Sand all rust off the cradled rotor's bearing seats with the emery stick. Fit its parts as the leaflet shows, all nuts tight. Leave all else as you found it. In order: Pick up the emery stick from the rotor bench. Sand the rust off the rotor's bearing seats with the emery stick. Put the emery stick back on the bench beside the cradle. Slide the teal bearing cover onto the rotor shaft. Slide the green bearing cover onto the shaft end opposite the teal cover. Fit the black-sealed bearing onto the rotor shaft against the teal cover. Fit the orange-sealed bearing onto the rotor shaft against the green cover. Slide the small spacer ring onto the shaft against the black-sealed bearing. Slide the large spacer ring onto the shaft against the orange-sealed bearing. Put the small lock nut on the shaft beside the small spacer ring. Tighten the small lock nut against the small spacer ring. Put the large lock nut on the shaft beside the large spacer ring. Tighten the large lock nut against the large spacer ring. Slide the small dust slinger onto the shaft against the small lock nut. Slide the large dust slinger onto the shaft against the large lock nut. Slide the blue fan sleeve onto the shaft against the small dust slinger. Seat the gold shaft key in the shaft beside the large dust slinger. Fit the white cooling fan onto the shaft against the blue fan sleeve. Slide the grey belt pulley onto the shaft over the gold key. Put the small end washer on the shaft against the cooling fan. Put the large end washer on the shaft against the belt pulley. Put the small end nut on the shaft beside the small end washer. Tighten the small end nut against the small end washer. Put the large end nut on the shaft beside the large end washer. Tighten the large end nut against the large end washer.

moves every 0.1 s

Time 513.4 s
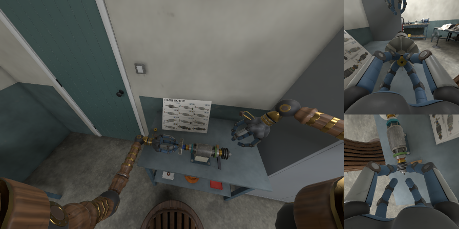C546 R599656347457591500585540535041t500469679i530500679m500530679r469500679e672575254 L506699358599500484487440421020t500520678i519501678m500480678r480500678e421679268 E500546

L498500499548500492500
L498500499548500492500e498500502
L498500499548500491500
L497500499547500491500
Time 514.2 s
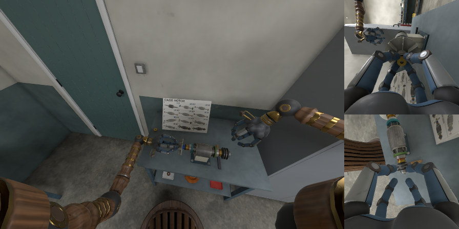C546 R599656347457591500585540535041t500469679i530500679m500530679r469500679e672575254 L506699358599500484489573432020t500520678i519501678m501480678r480500678e423679268 E500546

L498500500547500492500
L498500500547500492500t500482489m498525484r525502484
L498500500547500492500t500483490i476499485m498524485r524502485e498499502
L497500500535500494500t500492496i488500494m499512494r512501494
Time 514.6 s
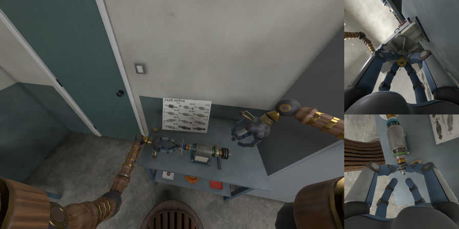C546 R599656347457591500585540535041t500469679i530500679m500530679r469500679e672575254 L506699358599500483499600494020t500520678i519500678m500480678r479500678e424679268 E500546

L497500500515499497500t500501500i500501500m501500500r500499500
Lt500501500i501500500m500499500r499500500
L498500500498500501500t500502500i501500500m500499500r499500500
L498499500485500503500t500502499i501500499m500499499r498500499
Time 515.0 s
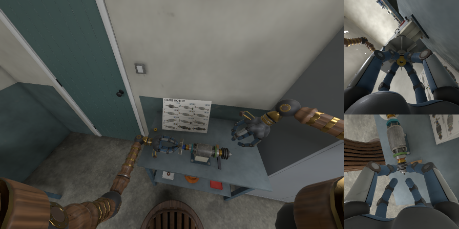C546 R599656347457591500585540535041t500469679i530500679m500530679r469500679e672575254 L505699358599501484499600497025t500522678i522500679m501477679r478500678e424679268 E500546

L498499499467500506500t500503500i502500499m500498499r497500500
L499500499456500507500i503500499m500497499r497500500
L500499499453500508500m500498500e496498503
L500499499453500508500i501500500
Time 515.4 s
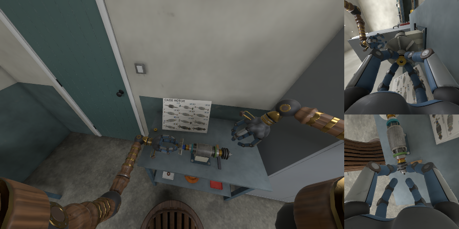C546 R599656347457591500585540535041t500469679i530500679m500530679r469500679e672575254 L505699358599501484489576436030t500525678i525501678m501475678r475500678e423679268 E500546

L499499499454500508500t500501500i502500500m500498500r499500500
L499500498461500507500t500502501i502500501m500498501r498500501
L499499498479500503500t500502501
L499499498494500501500t500502501i502499501
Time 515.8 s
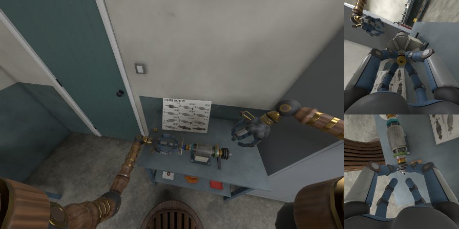C546 R599656347457591500585540535041t500469679i530500679m500530679r469500679e672575254 L505699358599500484485540410033t500526679i527501678m501473679r473500679e423679268 E500546

Lm499499500r499500500
hold
L499500499493500501500e495499503
L499500499475500504500
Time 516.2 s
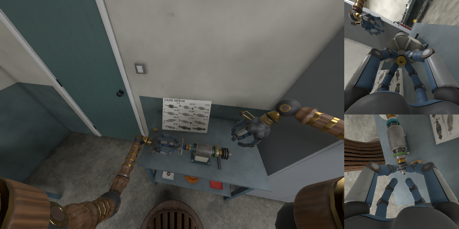C546 R599656347457591500585540535041t500469679i530500679m500530679r469500679e672575254 L505699358599501484484530406035t500527679i528500679m500472679r473500679e423679268 E500546

L499499499460500507500
L499499499454500508500
L499499499453499508500e496498502
L499499499453499508500
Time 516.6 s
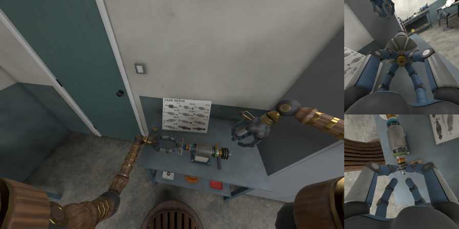C546 R599656347457591500585540535041t500469679i530500679m500530679r469500679e672575254 L505699358599501484485461409035t500527679i528500679m500472679r473500679e422679268 E500546

L499499499453500508500
L499500499453500508500
L499499499454499508500e496500502
L499499499454499508500
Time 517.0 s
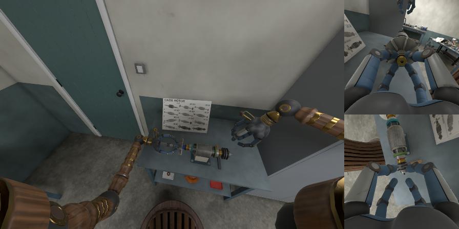C546 R599656347457591500585540535041t500469679i530500679m500530679r469500679e672575254 L505699358599501484492414449035t500527679i528500679m500472679r473500679e421678268 E500546

L498499499453500508500
L499499498453500508500
L499500499454500508500e495498502
L499500499454499508500
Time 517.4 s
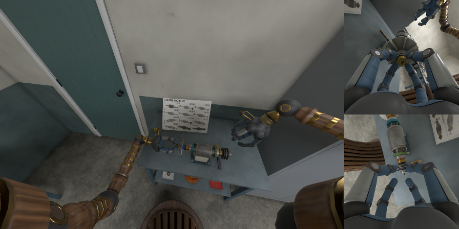C546 R599656347457591500585540535041t500469679i530500679m500530679r469500679e672575254 L505699358599501484505404527035t500527679i528500679m500472679r473500679e420678268 E500546

L499499499453499508500
L500499498453500508500e495498503
L499499499453500508500
L498499499454500508500t500494500i495500500m500505500r505500500
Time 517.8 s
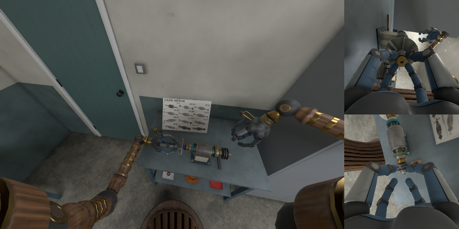C546 R599656347457591500585540535041t500469679i530500679m500530679r469500679e672575254 L505699358599500484513439578035t500527679i528500679m500472679r473500679e419678269 E500546

L499499498454500508500t500489500i489500500m500511500r511500500e491497504
L499499499462500507500t500494500i494500500m500506500r506500500
L498499499481500503500t500495497i493500496m500507496r507500496
L500500498497500500500t500489492i484500489m500516489r516501489
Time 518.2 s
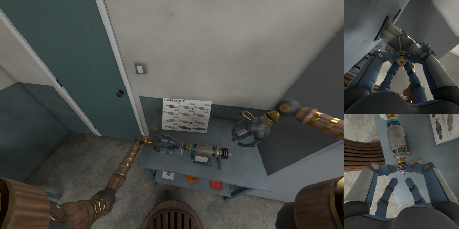C546 R599656347457591500585540535041t500469679i530500679m500530679r469500679e672575254 L506699358599500484516488598023t500521679i521500678m500479678r479500679e416677269 E500546

L499500499503500500500t500482488i475500483m500525483r526501483
L498499499512500498500t500482489m500525485r526500484
L497499499530500495500i477501486e499500501
L497499499543500492500
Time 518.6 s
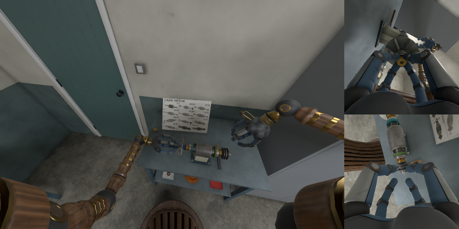C546 R599656347457591500585540535041t500469679i530500679m500530679r469500679e672575254 L506699358599501484515459590020t500520678i520499677m499480677r480501677e417677269 E500546

L497499499548500491500i477502486m502523486
L497499499548500491500
L497499499548500492500
L498500499548500492500
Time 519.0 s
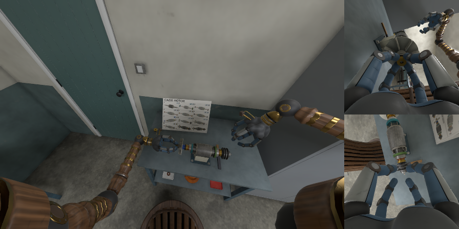C546 R599656347457591500585540535041t500469679i530500679m500530679r469500679e672575254 L506699358599500484508413548020t500520678i520499677m499480677r480501677e419678268 E500546

L497500499548500491500
L497500499548500491500
L497500499548500492500
L497500499548500492500i477503486r524498485e498499503
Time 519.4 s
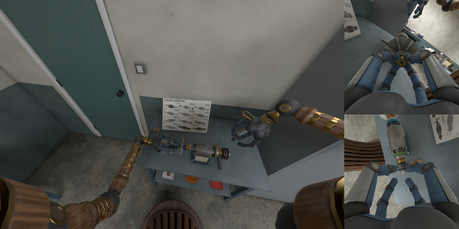C546 R599656347457591500585540535041t500469679i530500679m500530679r469500679e672575254 L506699358599500484495405470020t500520678i520499677m499480677r480501677e421679268 E500546

L497500500548500492500
L497500500548500492500
L497500499548500492500
L498500499548500491500
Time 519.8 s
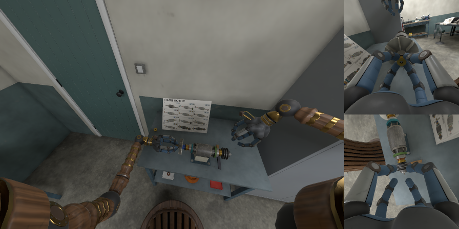C546 R599656347457591500585540535041t500469679i530500679m500530679r469500679e672575254 L506699358599500484487449415020t500520678i520500677m500480677r480500677e422679268 E500546

L498500500548500491500e497499503
L497500500548500492500
L497500500548500492500
L498500500548500492500
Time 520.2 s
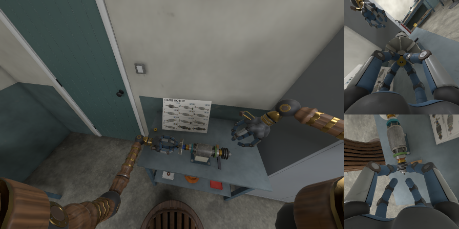C546 R599656347457591500585540535041t500469679i530500679m500530679r469500679e672575254 L506699358599500484484520403020t500520678i520500677m500480677r480500677e423679268 E500546

L498500499547500492500
L497500499547500492500
L497500500539500494500e497499503
L497499500520500497500
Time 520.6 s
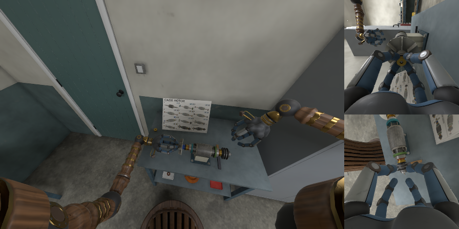C546 R599656347457591500585540535041t500469679i530500679m500530679r469500679e672575254 L506699358599500484489572432020t500520678i520500677m500480677r480500677e423679267 E500546

hold
hold
L497500500520500496500i477504486
L498500499540500493500
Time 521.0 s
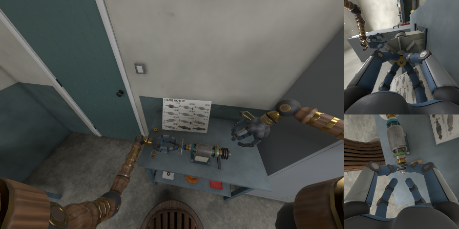C546 R599656347457591500585540535041t500469679i530500679m500530679r469500679e672575254 L506699358599500484492586449020t500520678i520500677m500480677r480500677e423679268 E500546

L498500499547500492500
L497500500546500492500t500485491i480503488m501520488r521499488
L497500500531500495500t500494497i491501496m501509496r509500496
L497499500512500498500t500501500i500499500m500499500r499500500
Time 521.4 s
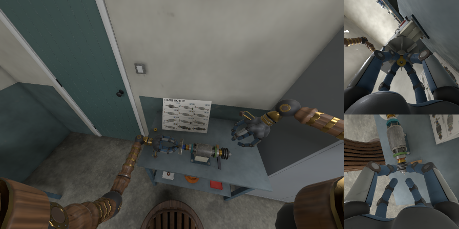C546 R599656347457591500585540535041t500469679i530500679m500530679r469500679e672575254 L506699358599500484500600501021t500520678i521500678m500479678r480500678e424679268 E500546

L497499500501500500500i501500500
L498500499496500501500t500501499i501500499m500499499r499500499e495499502
L498499499482500503500t500502499i501500499m500499499r498500499e495499502
L498499499464499506500t500503500i503500500m500498500r497500500
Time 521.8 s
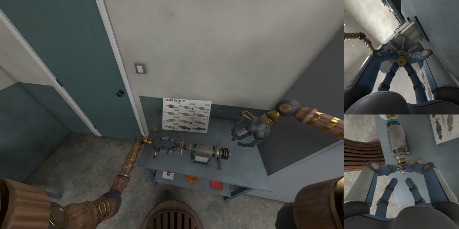C546 R599656347457591500585540535041t500469679i530500679m500530679r469500679e672575254 L506699358599500484498599489026t500522677i523500677m500477677r477500677e424679268 E500546

L499499499455500508500t500503500i503500500m500498500
L500500499453500508500
L499500499453500508500t500502501m500498501r498500501e495498503
L499499499453500508500t500502501i502500501m500498501r498500501
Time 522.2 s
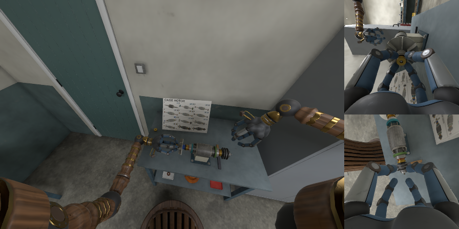C546 R599656347457591500585540535041t500469679i530500679m500530679r469500679e672575254 L505699358599500484487561422031t500526678i526500677m500475678r475500678e423679267 E500546

L499499499454500508500t500502501m500498501r498500501
L499499498454500508500
L499499498453500508500m500498500r498500500e496499502
L499500499453500508500
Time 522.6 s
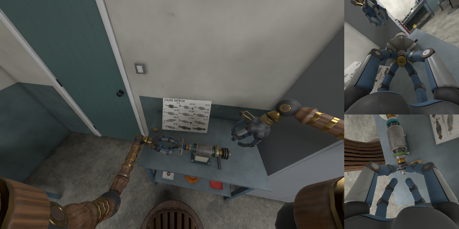C546 R599656347457591500585540535041t500469679i530500679m500530679r469500679e672575254 L506699358599501484484493402035t500527679i527500678m500473678r473500678e423679268 E500546

L499500499453500508500m500499500r499500500
L500499499453500508500
L499499499454499508500e496499501
L499499499454499508500
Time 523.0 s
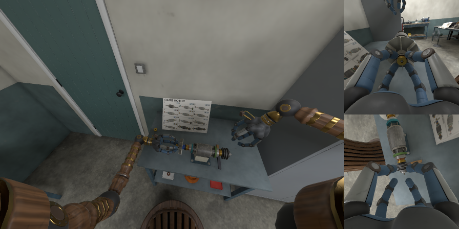C546 R599656347457591500585540535041t500469679i530500679m500530679r469500679e672575254 L506699358599501484489428431035t500527679i527500678m500472678r472500678e422679268 E500546

L498499499453500508500
L499499498453500508500
L499500499454499508500e496498502
L499500499454499508500
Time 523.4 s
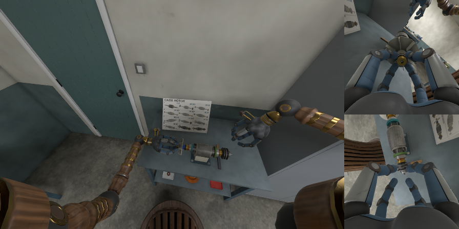C546 R599656347457591500585540535041t500469679i530500679m500530679r469500679e672575254 L506699358599500484498401486035t500527679i527500678m500472678r472500678e421678268 E500546

L498499499453500508500
L499499498453500508500
L499499499454500508500e495499503
L500499499454500508500
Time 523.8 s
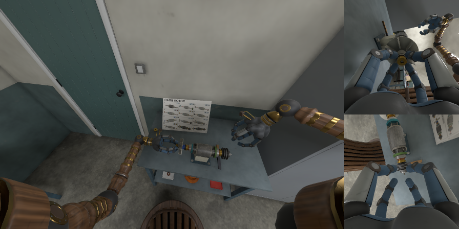C546 R599656347457591500585540535041t500469679i530500679m500530679r469500679e672575254 L506699358599500484509417555035t500527679i527500678m500472678r472500678e420678268 E500546

L499499499453500508500t500499500
L499499498453500508500t500494500i494500500m500506500r506500500e495499502
L499499499454499508500t500489500i489500500m500511500r511500500e488497504
L499499499466499506500t500493500i490500500m500511500r511500500e485495505
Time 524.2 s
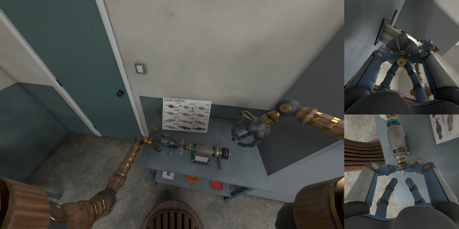C546 R599656347457591500585540535041t500469679i530500679m500530679r469500679e672575254 L506699358599500484516481597023t500520679i521500679m500478679r478500679e417678269 E500546

Lt500496497i493500496m500507496r507500496
Lt500489492i484500489m500516489r516500489
L499500499503500500500t500485490i478499485m499521485r521500485
L498499499516500498500t500483490i476499485m499523485r524500485
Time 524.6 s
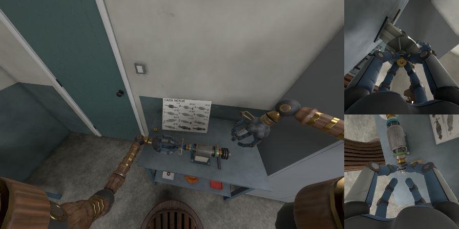C546 R599656347457590500585540535041t500469679i530500679m500530679r469500679e672575254 L506699358599500484516486598020t500520678i520500677m500480677r479500678e415677269 E500546

L497499499534500494500t500483490i476499485m500524485r525500485
L497499499544501492500
L497499499547501492500r525500485e510502501
L497500499548500491500
